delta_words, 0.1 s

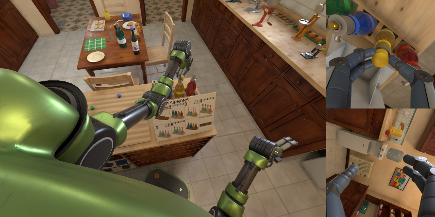R 606 636 163, 94 24 25, 12 -91 41, 80, tips 0 -49 145, 12 47 146, -12 48 146. L 129 628 661, -11 99 -6, 76 12 63, 20, tips 0 20 145, 12 -17 146, -12 -17 146. Base. Camera 885, 0 85 53, 100 0 0

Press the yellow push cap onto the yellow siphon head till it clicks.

R right 0 open 1t500499500i500500500m500501500 L down 2 tipaway 0 close 15t500477490i500518492m500519492 B500500500
